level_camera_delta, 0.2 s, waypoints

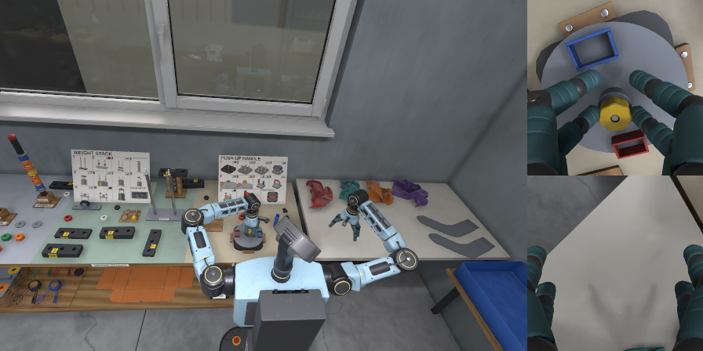R 508 1029 873, 0 100 -1, -81 1 59, 112, tips 19 -66 131, 19 66 131, -19 66 131, -19 -66 131. L 59 1171 936, 8 100 -2, -28 0 -96, 23, tips 19 19 131, 19 -19 131, -19 -21 131, -19 21 131. Base. Camera 1236, 7 64 77, 99 -10 0

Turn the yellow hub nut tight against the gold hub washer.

Rt500500500i500500500m500500500r500500500 L500500500500500500509t500506500i500494500m500503498r500497499 B500500500
